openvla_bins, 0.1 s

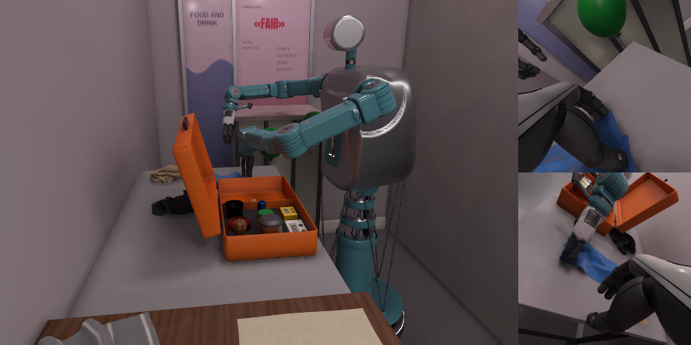R -132 -149 1760, 0 95 32, -21 31 -93, 34, tips 15 22 125, 21 71 126, 4 72 125. L -47 12 1634, 0 95 31, 21 31 -93, 63, tips 15 -8 124, 21 -86 125, 4 -85 125. Base. Camera 1340, 0 -95 -31

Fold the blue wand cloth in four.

128 128 128 128 128 128 91 128 128 128 128 128 128 128 128 128 128 128 127 128 128 128 136 128 128 128 128 128 128 128 128 128 128 128 128
